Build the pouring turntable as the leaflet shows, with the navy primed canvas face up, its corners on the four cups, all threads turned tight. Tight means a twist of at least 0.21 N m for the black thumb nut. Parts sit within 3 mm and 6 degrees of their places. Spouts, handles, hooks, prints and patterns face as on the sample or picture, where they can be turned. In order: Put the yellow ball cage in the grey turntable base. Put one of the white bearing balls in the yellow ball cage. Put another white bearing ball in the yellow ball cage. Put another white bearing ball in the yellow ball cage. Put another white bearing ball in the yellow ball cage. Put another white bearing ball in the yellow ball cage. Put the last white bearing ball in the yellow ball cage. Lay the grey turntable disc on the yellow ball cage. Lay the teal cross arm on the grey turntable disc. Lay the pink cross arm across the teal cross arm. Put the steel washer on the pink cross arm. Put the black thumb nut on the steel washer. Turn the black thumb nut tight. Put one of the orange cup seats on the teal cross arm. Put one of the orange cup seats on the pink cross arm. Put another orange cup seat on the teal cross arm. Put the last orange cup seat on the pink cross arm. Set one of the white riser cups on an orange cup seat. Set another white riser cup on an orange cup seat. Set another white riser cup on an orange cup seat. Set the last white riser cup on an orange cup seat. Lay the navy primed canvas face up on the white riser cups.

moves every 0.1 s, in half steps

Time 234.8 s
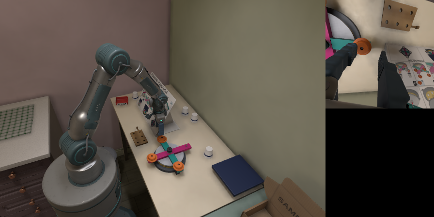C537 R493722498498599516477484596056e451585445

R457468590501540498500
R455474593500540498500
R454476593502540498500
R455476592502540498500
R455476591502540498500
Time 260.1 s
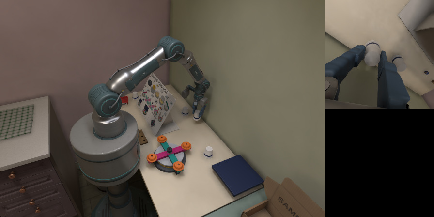C537 R558731539492599507421489561037e510597502

R528466390500462500500
R526470390498462501500
R518470389498462501500
R506468388497464499500
R491466388497464499500
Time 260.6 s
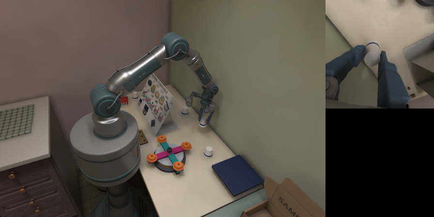C537 R563724512490599504406489532037e513588486

R476464391497462499500
R461466395498462501500
R444466402498462500500
R433468410498464500500
R424468417498462500500
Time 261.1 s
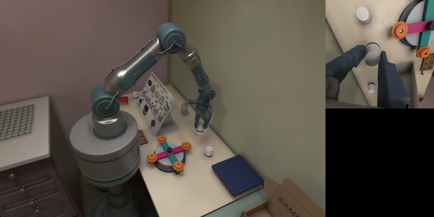C537 R551716487490599500401490500037e508573473

R418472420498462500500
R417482423498462502500
R419496427498464502500
R437524442498468502500
R458548461500472500500
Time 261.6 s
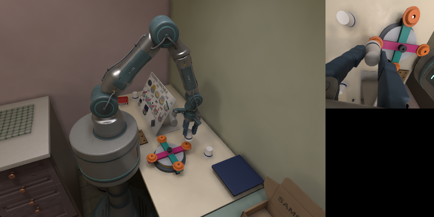C537 R532716469490599497406489469037e501564464

R479556481499478502500
R492544493497484501500
R496524500498492499500
hold
hold
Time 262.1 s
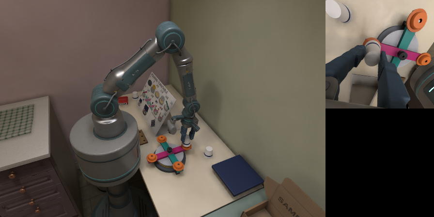C537 R531724468490599496409489460037e507570465

hold
hold
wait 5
R499504497
R502510496
R502520496
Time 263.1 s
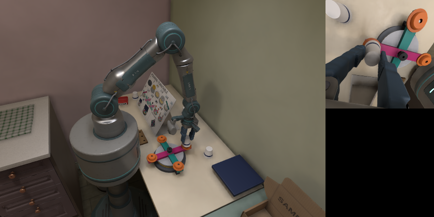C537 R531725468490599496409489460037e507571465

R501524498
R498518499
hold
hold
hold
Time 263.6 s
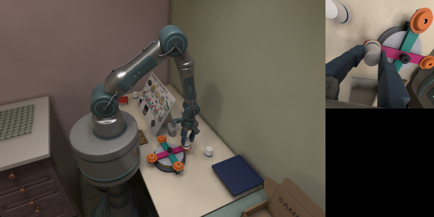C537 R531729468490599496409489460038e510574465

R497500501500500500516
hold
hold
hold
R498496499
hold
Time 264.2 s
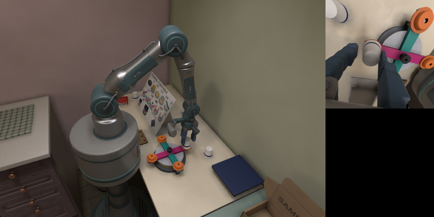C537 R531729468490599496409489460054e510574465

hold
hold
R496486498500500500503
R495474498
R495456498
R495444498
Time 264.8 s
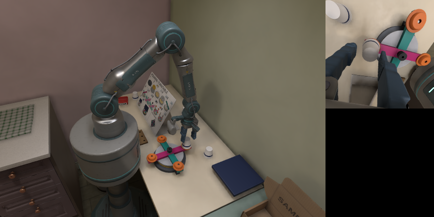C537 R531723467490599496409489460057e507570464

R496428500500502500500
R491418505502504501500
R476412520504506502500
R456416538503508503500
R433442557503508503500
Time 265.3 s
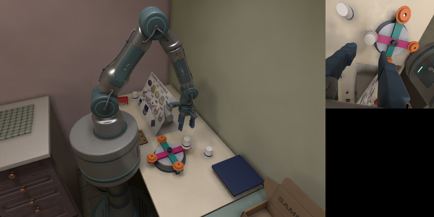C537 R525703473489599498407489464057e491556463

R416476572503508503500
R409500579504508501500
R410508580504508501500
R409510579506508502500
R407510579505508504500
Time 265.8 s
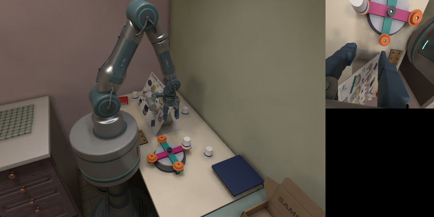C537 R503703492488599501405489471057e479551473

R406508580505508504500
R409508582505508504500
R412510583506510502500
R415510585506510502500
R419508587505508503500
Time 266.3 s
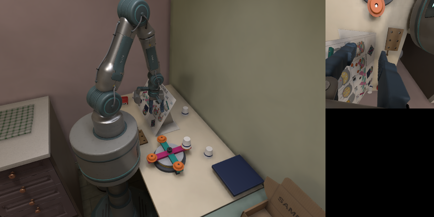C537 R481706513488599504403489478057e470551487

R422508591505508503500
R427508595505508503500
R429508598506508501500
R433508602506508501500
R436508603506508503500
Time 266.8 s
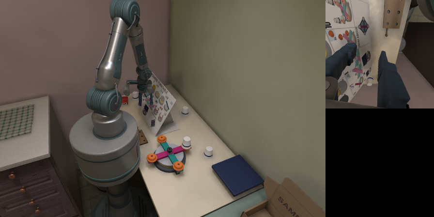C537 R463709538488599508402489484057e458555502

R443508606506508503500
R448508608506508503500
R452508611506508503500
R455508612506508501500
R459508613506508501500
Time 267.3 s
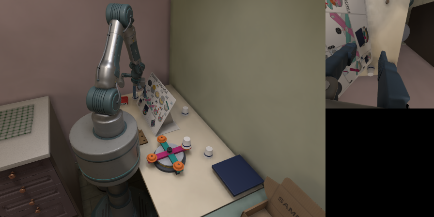C537 R451711565487598512401488491057e449562514

R463508613506508500500
R466508616506508502500
R467510616504508502500
R469510617504508500500
R469510617506508500500
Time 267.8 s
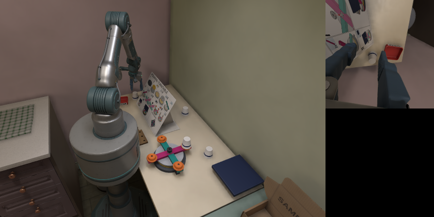C537 R443714595488598515401488497057e443573527

R468510616506510500500
R468516612506508500500
R472538601506508500500
R477562585506508500500
R486580555506508500500
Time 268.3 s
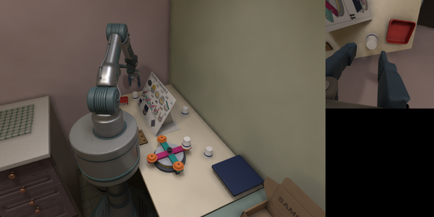C537 R436723620489598519401488504057e439590539

R494584526506506500500
R498572506506506500500
R500554500
R500526498
R498508498
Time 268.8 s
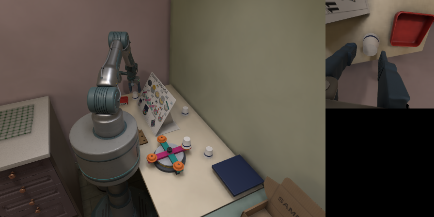C537 R436737622490597521401488507057e438603545

hold
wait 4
R500498496
hold
R500496496
hold
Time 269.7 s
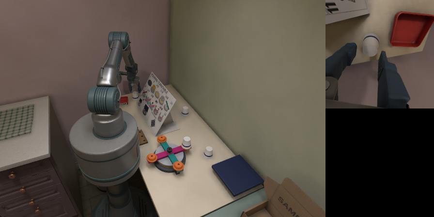C537 R436737622490597522401488507057e438603545

hold
R500518498
R502538496
R502544496
R502534496
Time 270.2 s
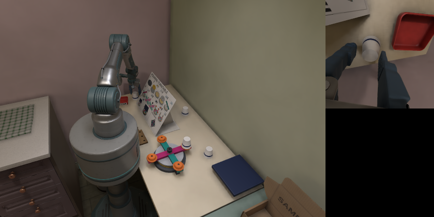C537 R436744622490597521401488507057e439608546

R500516498
hold
R498496498
hold
hold
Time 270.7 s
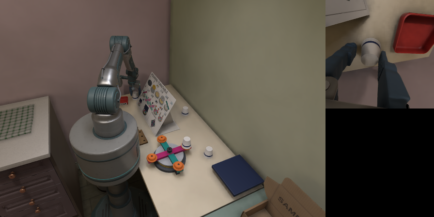C537 R436746622490597522401488507057e439609547

hold
R500496498500500500478
hold
hold
R498498498
hold
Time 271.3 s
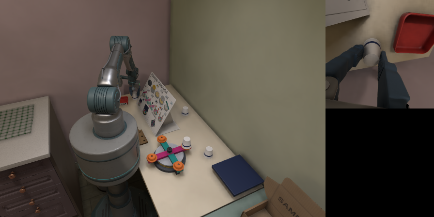C537 R436746622490597522401488507040e439610547

hold
hold
hold
R498484498500500500496
R498466498
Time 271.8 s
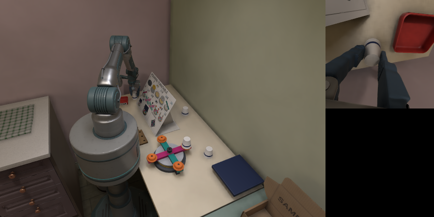C537 R436745622490597522401488507038e439609547

R498440498500490500500
R497422494500478500500
R499404490500468500500
R501396482500464500500
R509404458498464500500
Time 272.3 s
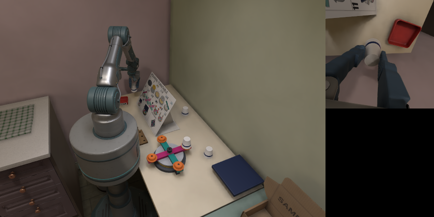C537 R436723620485597520402488484038e440594541

R517422431498464500500
R523452406498462500500
R526478393498462500500
R528496387498462501500
R528500386497462501500
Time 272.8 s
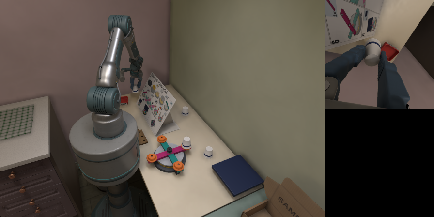C537 R443715596479597513412487454038e446578530

R530500386498462499500
R530498385498464499500
R532498385498464499500
R532500387498462499500
R534500389498462499500
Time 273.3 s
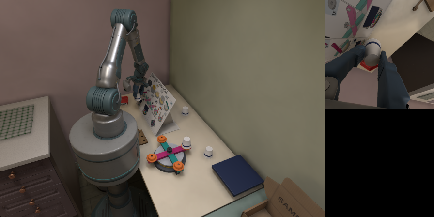C537 R450715570476597507430488430038e453569521

R539500388499462499500
R542500390499464499500
R546500391499464498500
R546500392497462500500
R549500392497462499500
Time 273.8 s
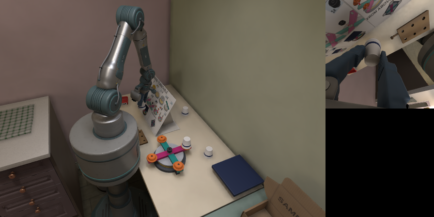C537 R462715541475597498459488409038e462564512

R552500393497462499500
R556502394499462498500
R558500398499462498500
R560500399497462497500
R562500400497462497500
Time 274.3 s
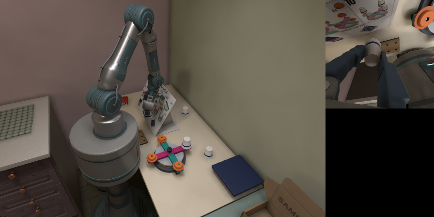C537 R476715515477597490491488401038e473561502

R564500399497462496500
R564500400498464498500
R564500401498464498500
R565502403498462498500
R563506404498462496500
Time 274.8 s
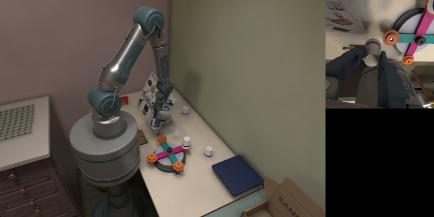C537 R491715493481597484520488403038e485560489

R555520418499466496500
R543532436499472498500
R526540462499478497500
R512536483499484497500
R503522497
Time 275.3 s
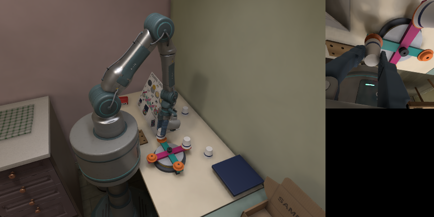C537 R500724479486597480543488410038e496566485

hold
hold
hold
hold
R502498495
R505498493
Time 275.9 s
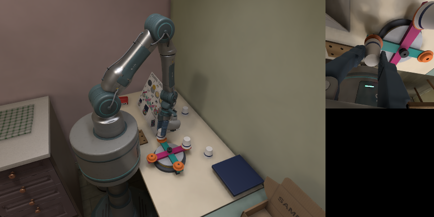C537 R500724480486597480542488410038e496567485

R504504495
R501510498
R498520499
R498524499
R499518497
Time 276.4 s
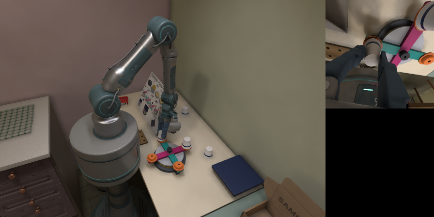C537 R501728479486597480542488410038e499571486

hold
R499500497
hold
R499500497500500500515
hold
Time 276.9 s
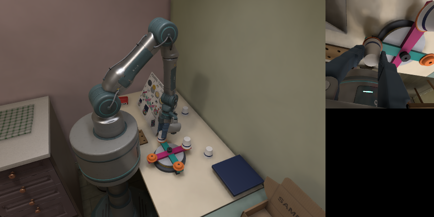C537 R501729479486597480542488410039e500572486

hold
hold
hold
hold
R499484497500500500503
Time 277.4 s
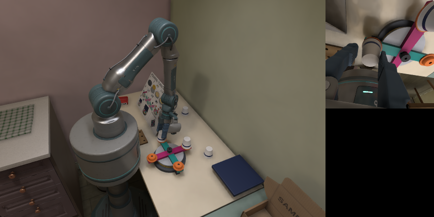C537 R501729479486597480542488410054e500572486

R500470496
R500452496
R497444497500502500500
R500448500500516500500
R501460503501530498500
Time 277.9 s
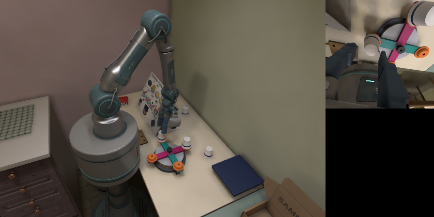C537 R502717479485597481536488408057e493563482

R508470507501538498500
R513474511501540498500
R517478515500540500500
R519482517500540500500
R520486518500540498500
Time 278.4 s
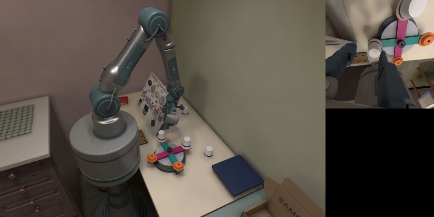C537 R505712482481597487505487401057e490559478

R521488519500540498500
R521488519502538498500
R522490520502538500500
R522492520500538498500
R522494521500540498500
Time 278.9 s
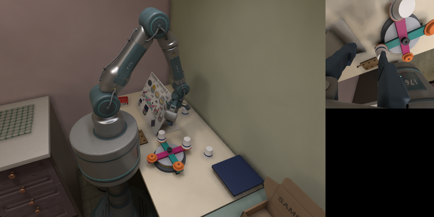C537 R512710488479598494468487406057e491559476

R521494520499540498500
R524494521501540497500
R523494520501540497500
R524494521502538499500
R524494520500538500500
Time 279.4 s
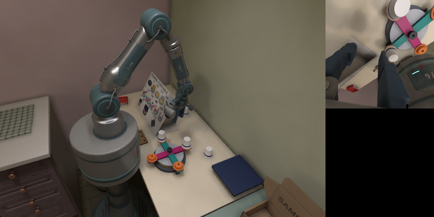C537 R518709493480598501440488421057e492560476

R523494520499538498500
R523494519499540499500
R522494521500540497500
R525496520501540498500
R524496522500538500500
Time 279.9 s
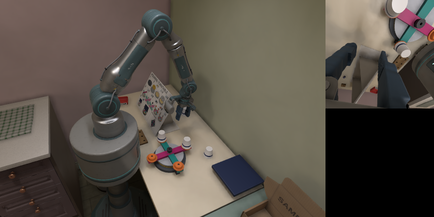C537 R524708499482598506416488447057e494561476

R523494521498538499500
R522492523499540497500
R521492522499540497500
R522494522500540500500
R521494522500538500500
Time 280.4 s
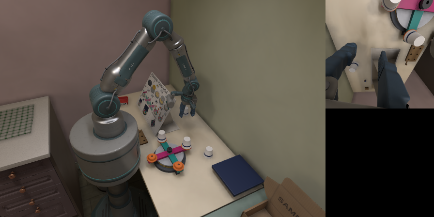C537 R531707505486598511402488483057e494562477

R520494524500538500500
R519494524498538498500
R517494525498540498500
R516494526500540500500
R516492527500540500500
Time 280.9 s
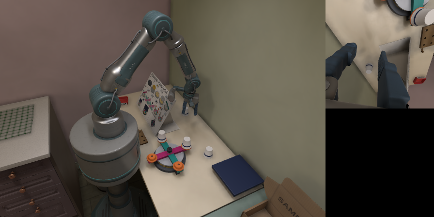C537 R536706512491599514402488518057e494563480

R516494526500538500500
R513494528498538500500
R514492531498536501500
R516490541498532501500
R519488566500522500500
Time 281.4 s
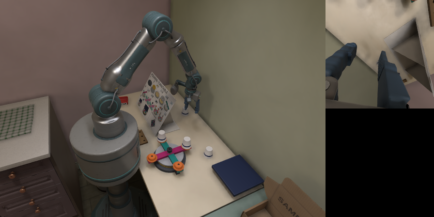C537 R540705521495599514413489548057e494564483

R518486594498512501500
R511484611
R501484614497504502500
R490484611
R485484610498504501500
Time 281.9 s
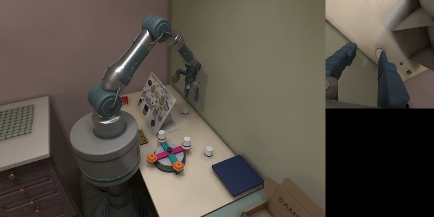C537 R542702549494599511415489552057e492571497

R484492609498504501500
R483506608498504501500
R485542588498504501500
R490574561499504503500
R494600531499504503500
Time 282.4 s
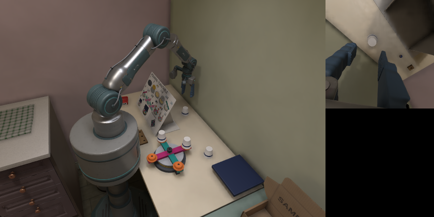C537 R539712572492599508418489556057e492584512

R498608508499504503500
R498604497498502501500
R498592494498502501500
R498572497500502500500
R498554497500502500500
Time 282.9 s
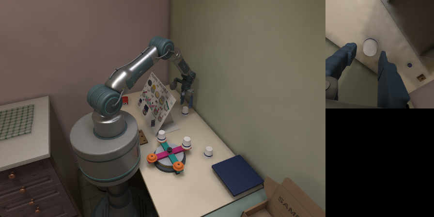C537 R539736572491599506419489558057e498602519

R499526498
hold
R498496497
hold
hold
hold
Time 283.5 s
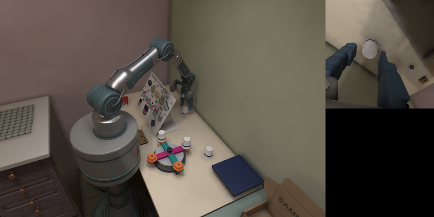C537 R539738572491599506419489558057e499605520

R500516497
R501534494
R501542494
R502530496
R500516497
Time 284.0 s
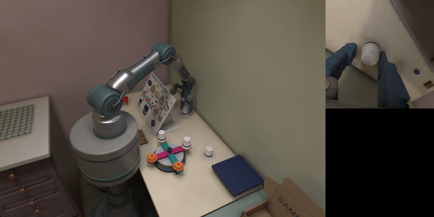C537 R539745572491599506419489558057e500611521

hold
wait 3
R498498497500500500478
hold
hold
hold
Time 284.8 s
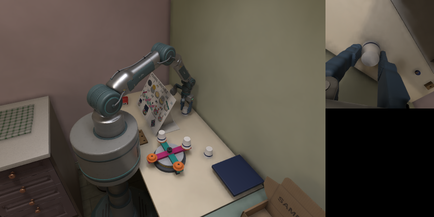C537 R539746572491599506419489558044e500612521

hold
hold
hold
hold
R499482498500500500496
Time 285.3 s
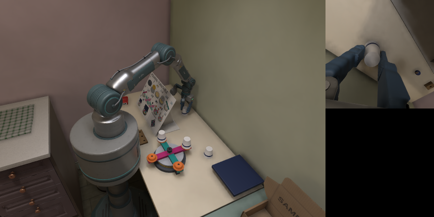C537 R539746572491599506419489558038e500612521

R499464498
R499438498502494499500
R498416497500486500500
R498394497500482500500
R498384497498480501500
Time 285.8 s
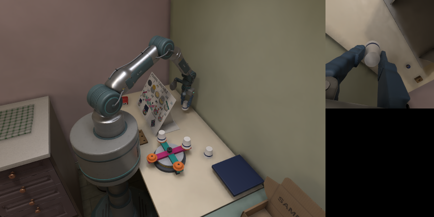C537 R539730572491599506415489552038e497599518

R495380491498478501500
R492382482498476501500
R483388462500478500500
R476396443500478500500
R469410424500478500500
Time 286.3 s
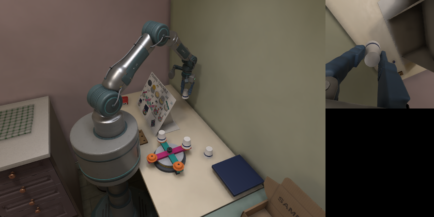C537 R536702565490599504407489534038e490578508

R467420414498478501500
R464428408498478501500
R464428408498478501500
R463430406499478502500
R461430406498478502500
